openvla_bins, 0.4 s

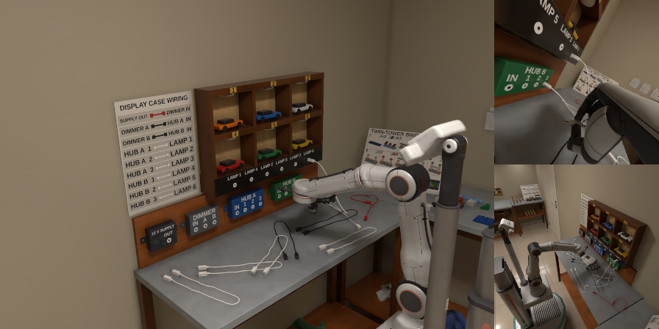R 301 179 1860, 15 69 71, 51 -67 54, 0, tips 24 52 154, 26 80 157, 9 64 89, -15 61 80, -31 60 72. Base. Camera 835, -4 -95 -31

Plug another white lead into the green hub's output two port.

112 104 181 200 129 140 1 128 128 128 128 128 128 128 128 128 128 128 128 128 128 128 128 128 128
